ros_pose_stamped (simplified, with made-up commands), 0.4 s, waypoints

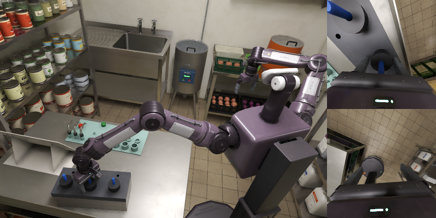R 484 -241 354, 0 0 -100, 0 -100 0, 110. L 201 770 159, 0 0 -100, -55 83 0, 69. Base. Camera -438 667 1109, 72 -28 -63, -31 -95 6
right_pose: {position: {x: 0.4838, y: -0.2410, z: 0.3539}, orientation: {x: 1.000, y: 0.000, z: -0.001, w: 0.000}}
right_gripper: {position: 0.1100}
left_pose: {position: {x: 0.2011, y: 0.7700, z: 0.1586}, orientation: {x: 0.290, y: -0.957, z: 0.001, w: 0.001}}
left_gripper: {position: 0.0692}
base: {forward: 0.0000, left: 0.0000, turn_left: 0.000}

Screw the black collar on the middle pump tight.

right_pose: {position: {x: 0.4837, y: -0.2409, z: 0.3539}, orientation: {x: 1.000, y: 0.000, z: -0.001, w: 0.000}}
left_pose: {position: {x: 0.2004, y: 0.7703, z: 0.1589}, orientation: {x: 0.670, y: -0.742, z: 0.003, w: 0.001}}
base: {forward: 0.0001, left: 0.0000, turn_left: 0.000}
